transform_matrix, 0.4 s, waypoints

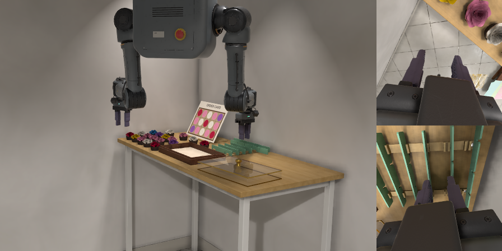R 464 -184 854, 0 0 -100, 87 -49 0, 30. L 323 444 896, 0 0 -100, -20 -98 0, 50. Base. Camera -1831 -785 1299, 92 36 -16, 37 -93 1
right matrix: 0.485 0.874 -0.003 0.464 0.874 -0.485 0.001 -0.184 -0.001 -0.004 -1.000 0.854; gripper: 0.030
left matrix: 0.980 -0.199 -0.004 0.323 -0.199 -0.980 0.002 0.444 -0.004 -0.001 -1.000 0.896; gripper: 0.050
base: 0.000 0.000 0.000

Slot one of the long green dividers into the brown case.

right matrix: 0.485 0.875 -0.003 0.464 0.875 -0.485 0.001 -0.184 -0.001 -0.004 -1.000 0.845
left matrix: 0.980 -0.199 -0.003 0.323 -0.199 -0.980 0.002 0.444 -0.004 -0.001 -1.000 0.887
